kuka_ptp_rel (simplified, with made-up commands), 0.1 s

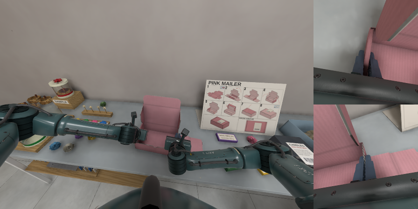R joints 51 32 -94 118 -11 -101 103, 453 -132 47, 85 -25 -47, -28 -96 0, 2. L joints 82 30 -114 111 29 -63 88, 494 74 34, 63 -12 -77, -26 -96 -6, 11. Torso joints 386. Base. Camera 115 -4 526, 79 -3 -61, -4 -100 0

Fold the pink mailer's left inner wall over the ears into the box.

R: GRIP(0.0)
L: GRIP(8.5)
